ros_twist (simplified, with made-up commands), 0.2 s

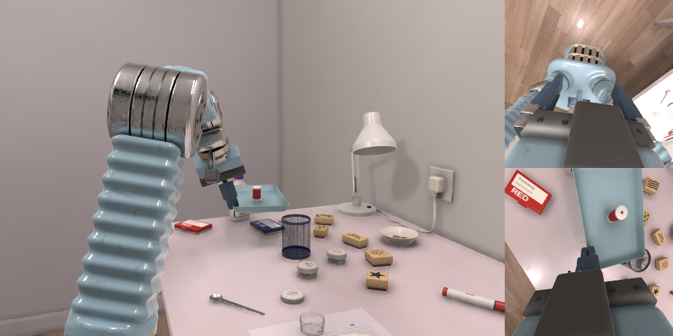R 354 -641 780, 13 -43 -89, -59 -76 28, 2. L 313 -13 920, 0 0 -100, 0 -100 0, 94. Camera -321 -80 1010, 72 -67 -18, -68 -73 -2

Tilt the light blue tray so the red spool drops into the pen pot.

right_twist: {linear: {x: -0.005, y: 0.004, z: 0.029}, angular: {x: -0.03, y: -0.32, z: 0.01}}
right_gripper: {position: 0.000}
left_twist: {linear: {x: 0.000, y: 0.000, z: 0.000}, angular: {x: 0.00, y: 0.00, z: 0.00}}
left_gripper: {position: 0.094}
